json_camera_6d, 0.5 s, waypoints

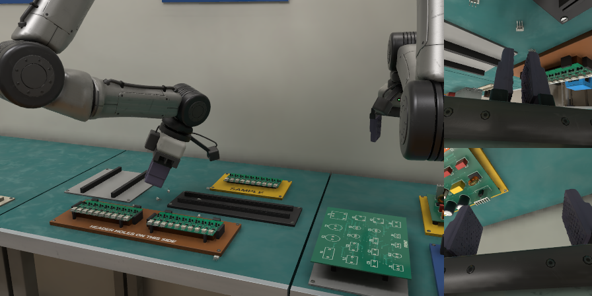R 364 -21 899, 7 92 38, -83 -16 53, 94. L -144 64 955, -42 89 20, 14 28 -95, 13. Base. Camera 1186, 0 -96 -28
{"right": {"position": [0.364, -0.021, 0.899], "rotation": [-0.552, 0.358, -0.753, -0.831, -0.157, 0.534], "gripper": 0.094}, "left": {"position": [-0.144, 0.064, 0.955], "rotation": [0.897, 0.369, 0.242, 0.141, 0.280, -0.950], "gripper": 0.013}, "base": [0.000, 0.000, 0.000]}

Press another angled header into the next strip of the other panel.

{"right": {"position": [0.364, -0.022, 0.899], "rotation": [-0.550, 0.359, -0.754, -0.832, -0.158, 0.532], "gripper": 0.094}, "left": {"position": [-0.147, 0.088, 0.961], "rotation": [0.820, 0.310, 0.482, 0.413, 0.263, -0.872], "gripper": 0.013}, "base": [0.000, 0.000, 0.000]}
